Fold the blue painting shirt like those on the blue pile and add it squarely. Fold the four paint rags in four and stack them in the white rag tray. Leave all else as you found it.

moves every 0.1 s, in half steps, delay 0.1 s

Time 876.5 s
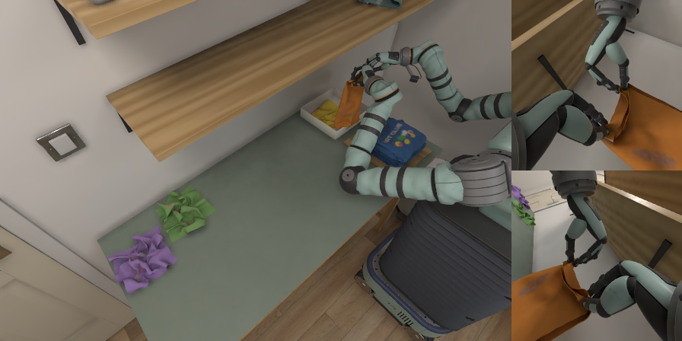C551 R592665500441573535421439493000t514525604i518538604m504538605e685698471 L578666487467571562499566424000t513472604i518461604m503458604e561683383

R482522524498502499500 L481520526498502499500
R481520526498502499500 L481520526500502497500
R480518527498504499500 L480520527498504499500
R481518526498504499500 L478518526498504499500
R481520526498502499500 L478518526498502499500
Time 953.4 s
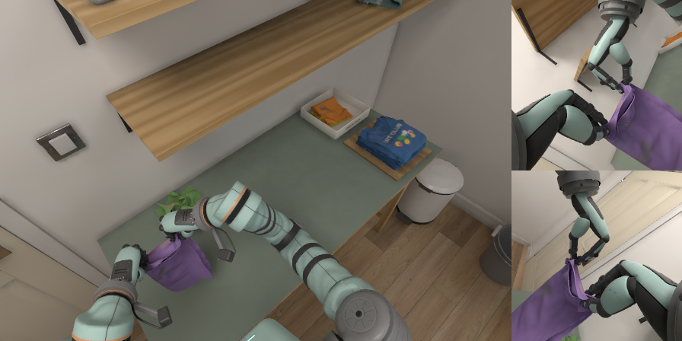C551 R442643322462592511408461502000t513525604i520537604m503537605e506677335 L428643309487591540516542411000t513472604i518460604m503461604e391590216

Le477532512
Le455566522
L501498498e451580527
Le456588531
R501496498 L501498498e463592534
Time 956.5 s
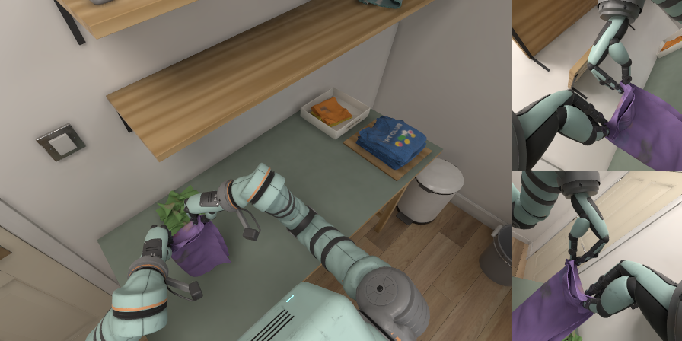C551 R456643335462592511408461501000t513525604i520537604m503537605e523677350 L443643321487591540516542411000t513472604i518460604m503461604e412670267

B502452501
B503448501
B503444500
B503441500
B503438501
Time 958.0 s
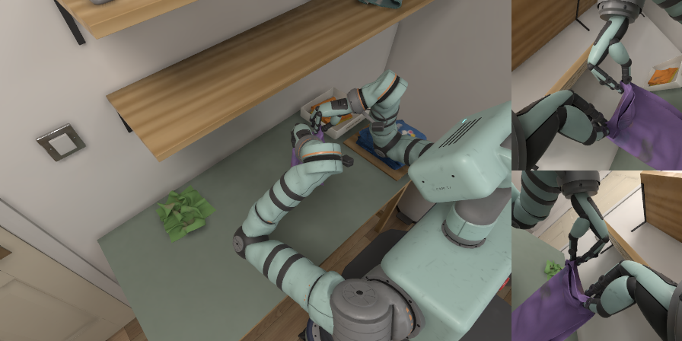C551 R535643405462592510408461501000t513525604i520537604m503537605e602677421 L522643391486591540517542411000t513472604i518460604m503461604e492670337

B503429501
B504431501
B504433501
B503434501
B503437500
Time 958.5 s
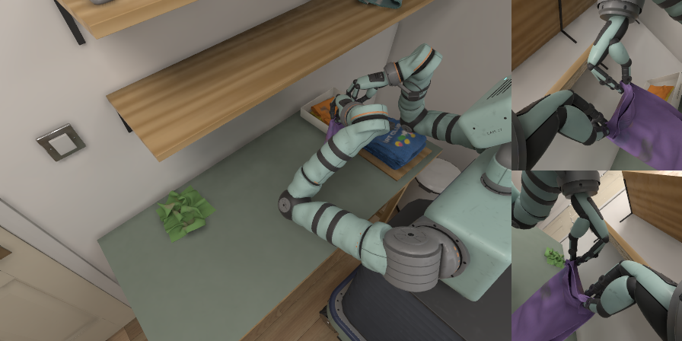C551 R564643430461592510408461500000t513525604i520537604m503537605e631677447 L551643417486591540517542411000t513472604i518460604m503461604e521670362

B503439500
B503443501
B503446501
B503450501
B502454501
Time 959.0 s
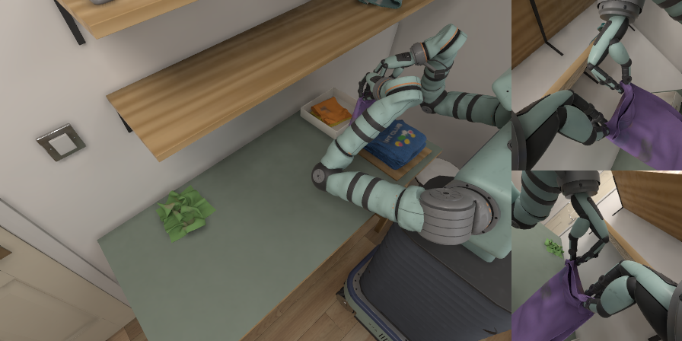C551 R588643452461592510408461500000t513525604i520537604m503537605e653677468 L575643438486591540517542411000t513472604i518460604m503461604e544670383

B502458500
B502462500
B502467501
B501472501
B501477500
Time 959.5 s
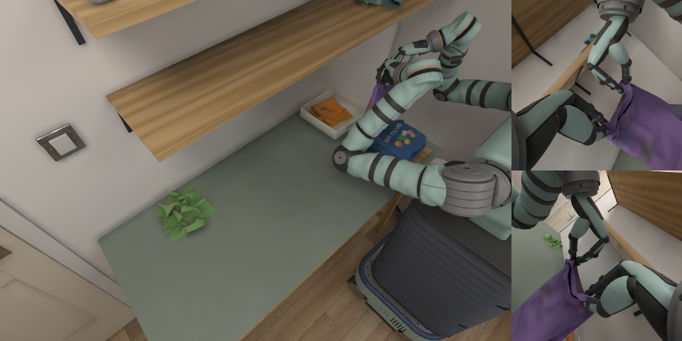C551 R604643466461592510408461500000t513525604i520537604m503537605e668677481 L591643452486591540517542411000t513472604i518460604m503461604e559670396

L498496493 B501482500
B501487500
B501492500
hold
hold
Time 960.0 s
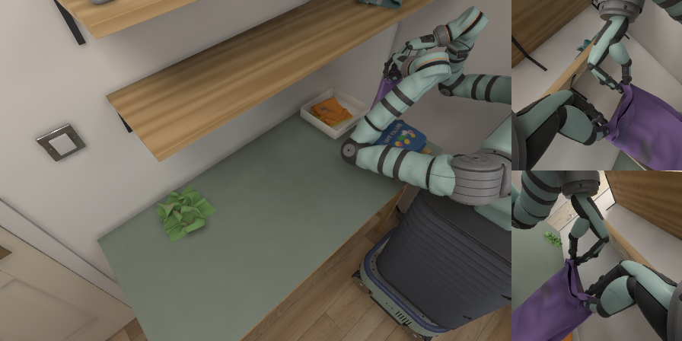C551 R609643471461592510408461500000t513525604i520537604m503537605e673677485 L596643457486591540517542411000t513472604i518460604m503461604e563670400

hold
hold
hold
hold
hold
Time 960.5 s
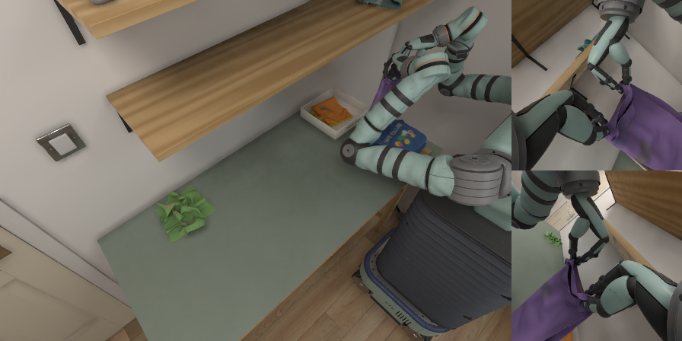C551 R609643471461592510408461500000t513525604i520537604m503537605e673677485 L596643457486591540518542411000t513472604i518460604m503461604e563670400

hold
hold
hold
hold
hold
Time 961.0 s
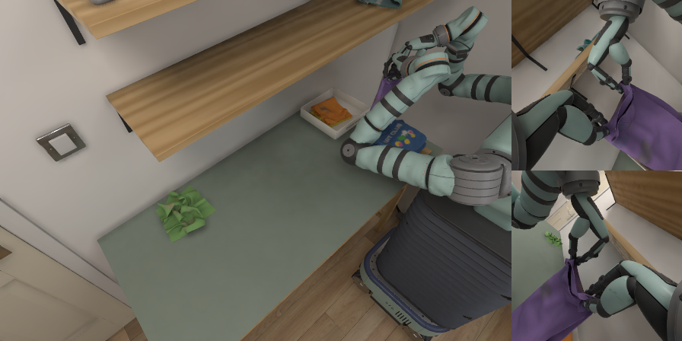C551 R609643471461592510408461500000t513525604i520537604m503537605e673677485 L596643457486591540518542411000t513472604i518460604m503461604e563670400

hold
hold
hold
hold
hold
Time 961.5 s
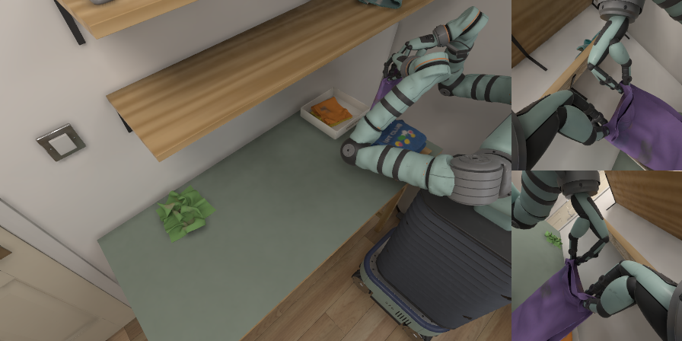C551 R609643471461592510408461500000t513525604i520537604m503537605e673677485 L596643457486591540518542411000t513472604i518460604m503461604e563670400

hold
hold
hold
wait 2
R501496498502500501500 L501496498502500501500
R500498500505498504500 L501498498505498504500e498502496
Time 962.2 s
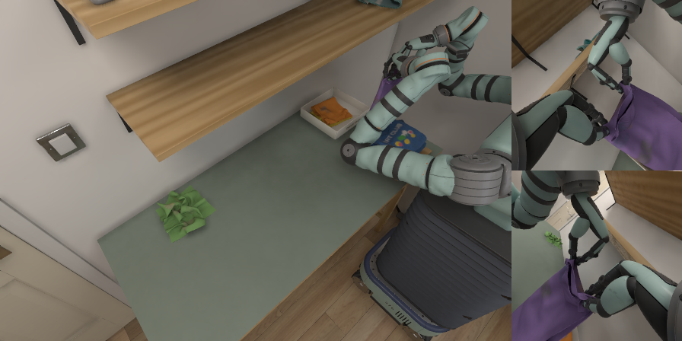C551 R609643471461592510408461500000t513525604i520537604m503537605e673677485 L595643457486591540517542411000t513472604i518460604m503461604e563670400

R499498504506498508500 L500498500506498508500e495502493
R496498507508498509500 L497498503508498509500
R494502510509496511500 L498500509509498508500e510520498
R494504513509496511500 L498502512509496511500e510522498
R493504515509498511500 L495504512509496511500e509524495
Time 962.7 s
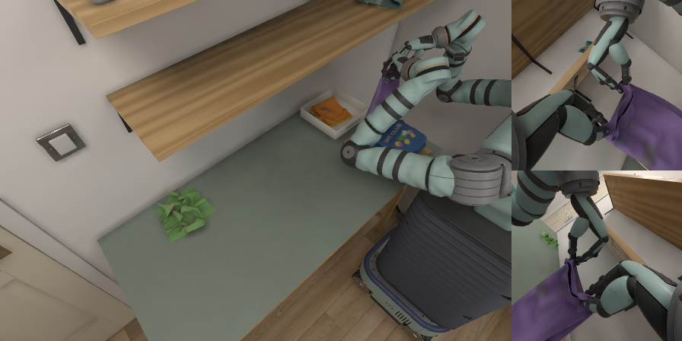C551 R607644473454587515411454494000t513525604i520537604m503537605e670684479 L594644459479587545516549414000t513472604i518460604m503461604e564673399

R490504518511498512500e501530477 L494504513509498511500e506524492
R490506521511498512500e512526486 L494504516511498512500
R490506521511498512500e512526486 L493506518511496512500
R489508519511496512500e516524490 L493506518511496512500e494514485
R488508521511496512500e521520497 L490508518509496511500e497516487
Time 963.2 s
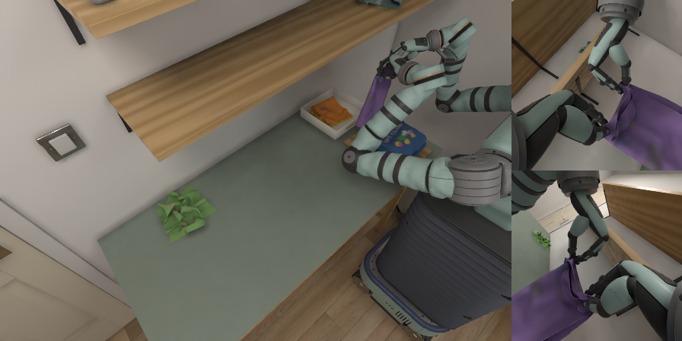C551 R604646479444580522417445487000t513525604i520537604m503537605e673691475 L592645464468579552513558420000t513472604i518460604m503461604e565678397

R487510525508494509500 L489510522508494509500e495512488
R486514530506492508500 L489512525508494509500
R483518533506492508500e517516496 L487516528508492509500
R480520533506492508500e525512505 L484520531508492509500
R480518536506492508500e516510500 L485522534506492508500
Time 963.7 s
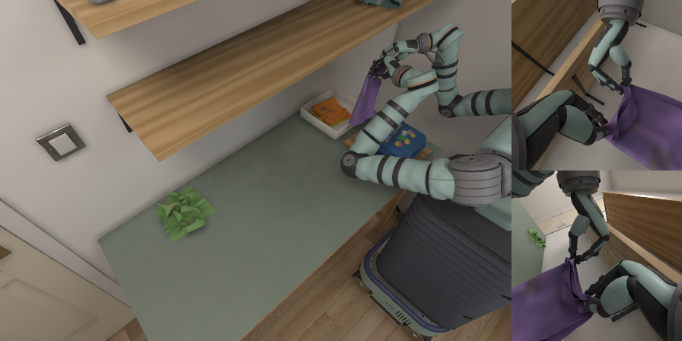C551 R599650488436573523423440478000t513525604i520537604m503537605e678695475 L588650472457572555512565425000t513472604i518460604m503461604e563679394

R480518536506492508500 L483520533506492505500
R477516533503494505500 L481518531505494504500
R477514533500496500500 L480514533502496501500
R479512532 L479512532498496499500
R479512532498498499500 L480512530
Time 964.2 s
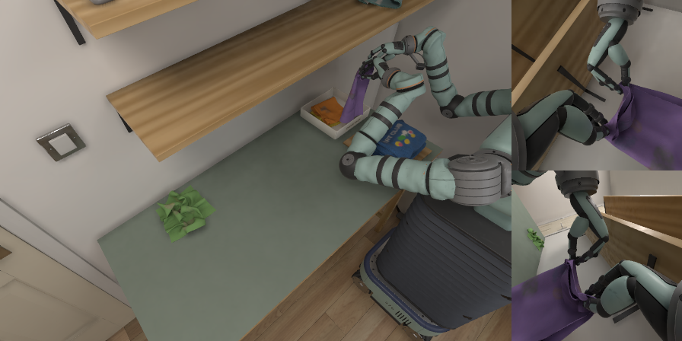C551 R592656498432570521427438472000t513525604i520537604m503537605e677694475 L582655482451568554514568428000t513472604i518460604m503461604e562678394

R480510530498498499500 L484510528500498497500
R482508527500498497500 L484508526500498497500e496486505
R486506520 L487506518
R491502514 L491502511498500499500
R496500505500500500500 L496498505
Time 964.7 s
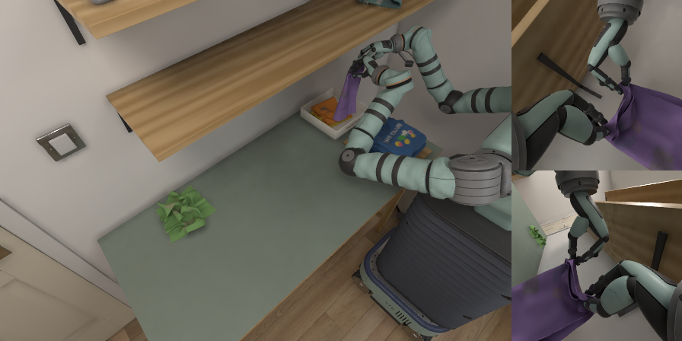C551 R587659506433572519427439471000t513525604i520537604m503537605e675691477 L577659489451570553517567427000t513472604i518460604m503461604e562676395

hold
hold
hold
hold
hold
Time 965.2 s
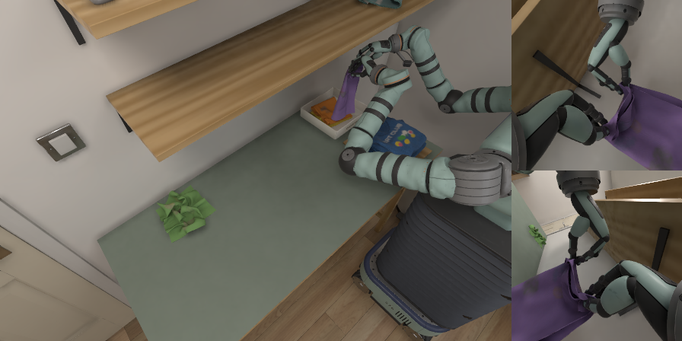C551 R586659506433572519427439471000t513525604i520537604m503537605e675691477 L576659490452570553517566427000t513472604i518460604m503461604e562676395

hold
hold
hold
hold
hold
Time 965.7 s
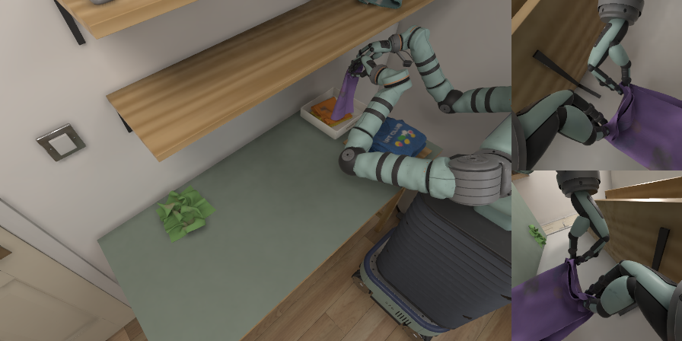C551 R586659506433572519427439471000t513525604i520537604m503537605e675691477 L576659490452570552517566427000t513472604i518460604m503461604e562676395

hold
hold
hold
hold
hold
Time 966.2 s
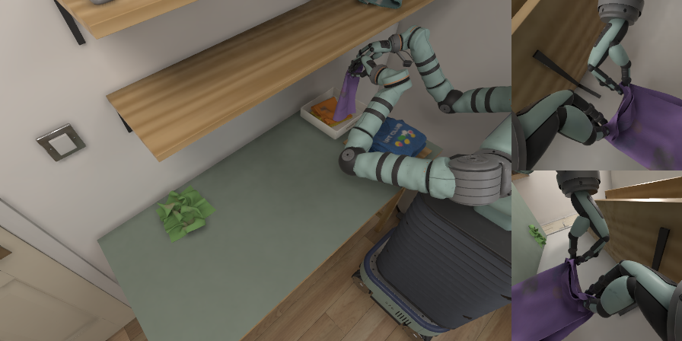C551 R586659506433572519427439471000t513525604i520537604m503537605e675691477 L576659490452570552517566427000t513472604i518460604m503461604e562676395

hold
hold
hold
hold
hold
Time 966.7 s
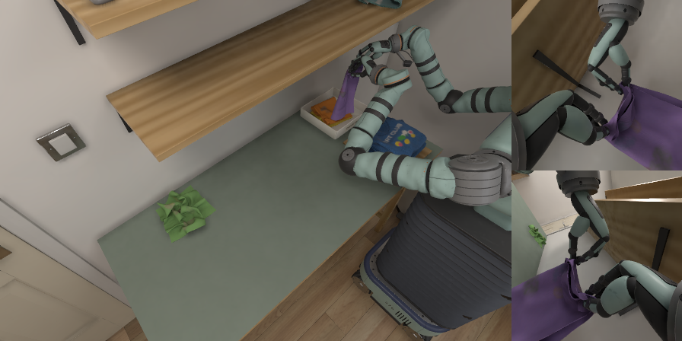C551 R586659506433572519427439471000t513525604i520537604m503537605e675691477 L576659490452570552517566427000t513472604i518460604m503461604e562676395

hold
hold
hold
R499502502 L497504503
R495508506 L494510508
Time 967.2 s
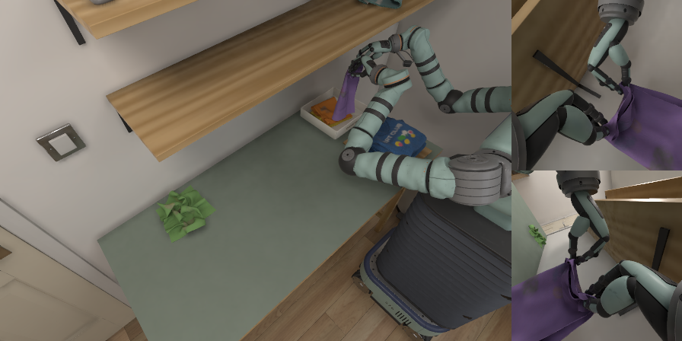C551 R586660506433572519427439471000t513525604i520537604m503537605e675691477 L576660490452570552517566427000t513472604i518460604m503461604e562676395

R490516512498502499500 L487516513500502497500
R489520517498504496500 L483520517500504497500
R486524520498506496500 L482524521500506497500
R485526521500510497500 L481526526498508496500
R484526523498512499500e500496503 L478526526497510497500
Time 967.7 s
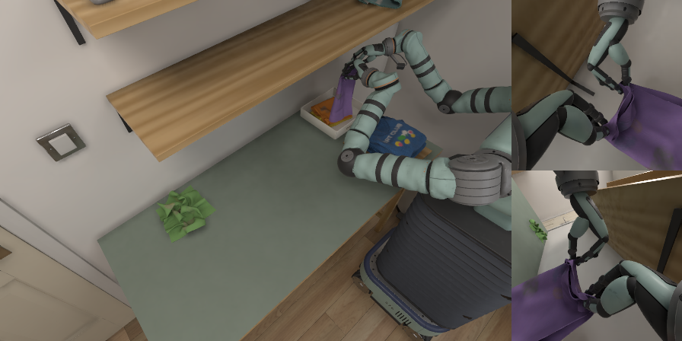C551 R582667512436574521424440475000t513525604i520537604m503537605e674691476 L571667496456572554516565426000t513472604i518460604m503461604e560675394

R484524523498510499500e500494506 L478524526497512497500
R485526524498510496500 L478524529497512497500
R485526524498510496500 L478524529498510496500
R482526524498510496500 L478524526498508496500e495486503
R482526524497510497500 L478526526497508497500
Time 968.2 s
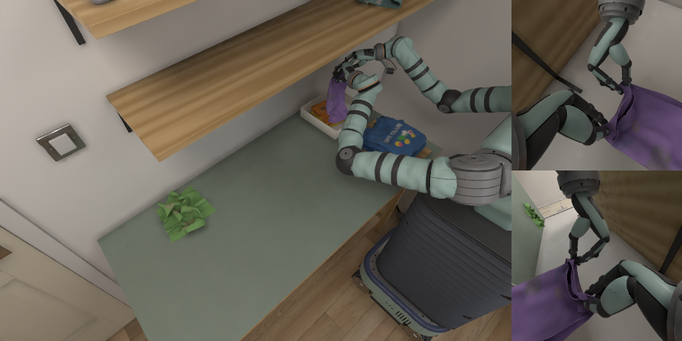C551 R577675519440576525420442484000t513525604i520537604m503537605e672690476 L565674504463575555510563423000t513472604i518460604m503461604e558672393

R484524523497510497500 L478526526497510497500
R485524521497508497500e492484506 L480526527498510496500
R485526521498508496500e497480513 L480526527498508496500
R485526524498510496500e492482509 L480526527497508497500
R485528524495510496500 L481526526495508496500
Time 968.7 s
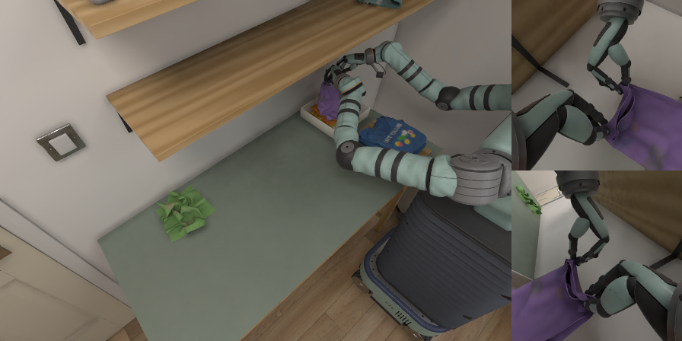C551 R572683526445579527417445493000t513525604i520537604m503537605e670687477 L559683513470577556505560420000t513472604i518460604m503461604e559668397

R485526521495508496500 L481528526494508495500
R483526520495508496500 L481528526494508495500
R485526518495508496500 L481528523495508496500
R487526518495508496500 L483526520497508495500
R489522517495506496500 L487522518495506496500
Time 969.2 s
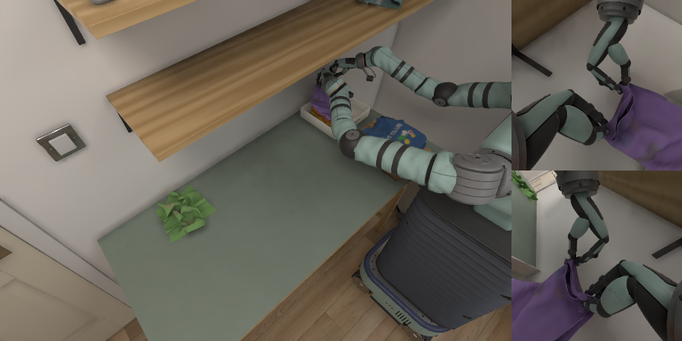C551 R567692533450582527415448502000t513525604i520537604m503537605e665681478 L553692520479581554502556417000t513472604i518460604m503461604e563663403

R493516512497506495500 L488518514495504496500
R496510505 L494510508497504497500
R501506498495502496500 L500502497495502496500
R506502492492502494500 L506502490492500494500
R510506485489502491500 L511506483488500493500
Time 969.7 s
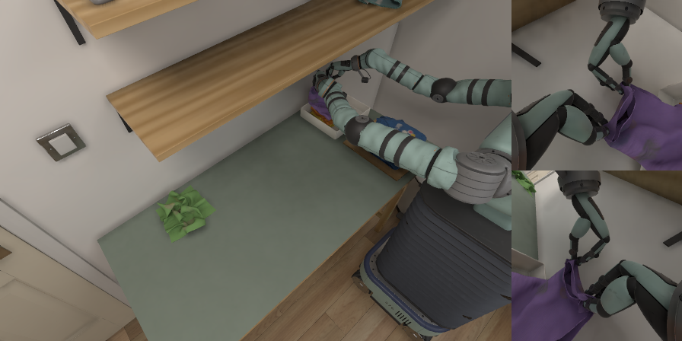C551 R566696534455586525413452507000t513525604i520537604m503537605e663678478 L551696523484585551502552414000t513472604i518460604m503461604e566656409

R514510480485502490500 L515510479485502490500e499468504
R516510477482502487500 L518512473482502487500e497474503
R518512476480502483500 L519512471479502485500e495490496
R519512471480502483500 L523512467479502482500e494500495
R520512470479502485500 L524514468480502483500e492504494
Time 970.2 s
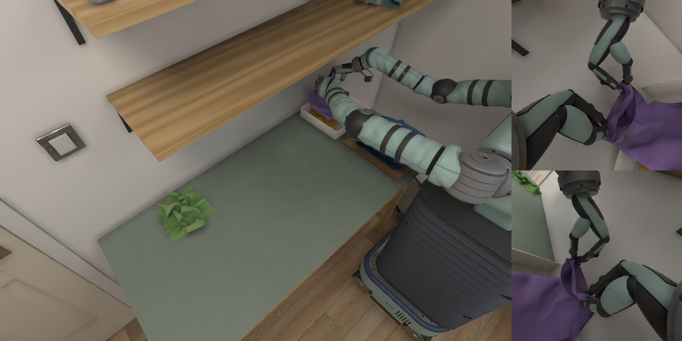C551 R571701528467594510407466516000t513525604i520537604m503537605e664680478 L555701517496593536506536407000t513472604i518460604m503461604e565650408

R520508470480500486500 L523510470480502486500
R520512473485500487500 L523510470482502487500
R516506477488502490500e508496506 L518504476488502490500
R513502482490502494500e508492509 L513502482491500492500
R508500491494500498500e502492507 L507500488
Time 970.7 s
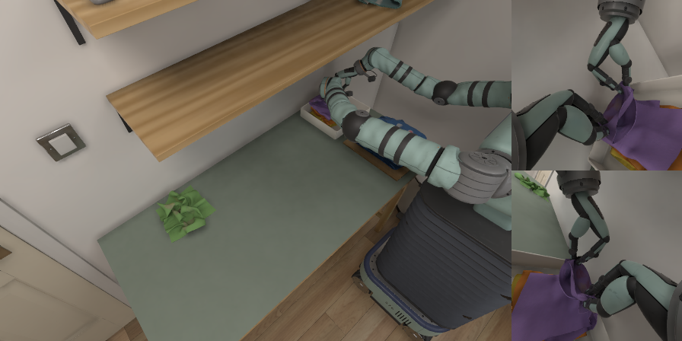C551 R575704522478597497405479521000t513525604i520537604m503537605e666681478 L560704510507597523508522403000t513472604i518460604m503461604e563649406

hold
hold
R503494497
hold
R503496497
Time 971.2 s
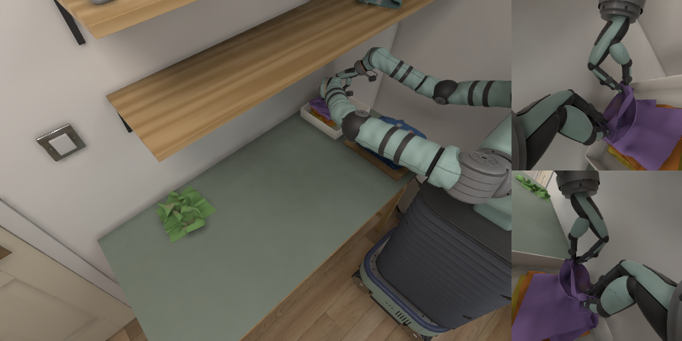C551 R576704521478597496404479521000t513525604i520537604m503537605e666681479 L560704510507597522508521403000t513472604i518460604m503461604e562650406

hold
L504496495
R503494497 L504492495
R501488496503498503500 L504486495503500503500
R501480496506498505500 L502480494508498506500
R502474494510498506500 L502474494509498508500
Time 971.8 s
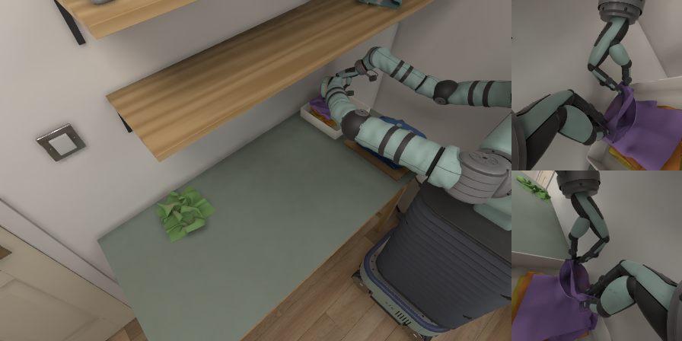C551 R575702521476597498405477520000t513525604i520537604m503537605e667682479 L560702510505597525508524403000t513472604i518460604m503461604e561647405

R505470491514498509500 L505468491511498509500
R505464491514498512500 L506464487512498510500
R505462491514498512500 L507462485514498512500
R506462490512496510500 L510464485515498510500
R506462490512496510500 L510464485515498510500
